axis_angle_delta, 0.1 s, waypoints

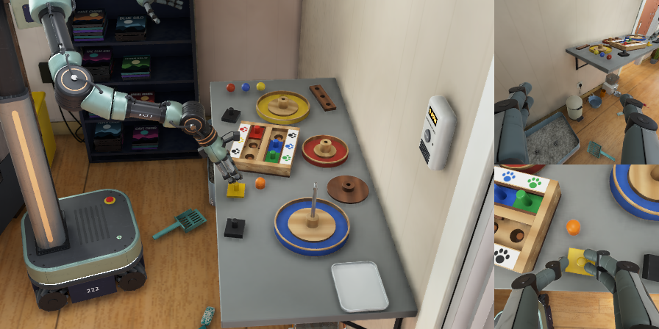R 477 -631 65, 47 -10 -88, -20 -98 0, 22, tips 0 -20 146, 12 19 147, -12 19 147. L 516 334 138, 61 -72 -34, -78 -62 -8, 126, tips 0 75 145, 12 -74 147, -12 -74 147. Base. Camera 54 -1945 1213, 26 73 -63, 94 -33 0

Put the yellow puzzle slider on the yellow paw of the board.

right position: -0.3 -0.5 -2.8; rotation: 0.23 0.67 -0.71 0.1; gripper: 2.2; thumb: 0.0 0.0 0.0; index: 0.0 0.0 0.0; middle: 0.0 0.0 0.0
left position: 0.0 0.0 0.0
base: 0.0 0.0 0.0
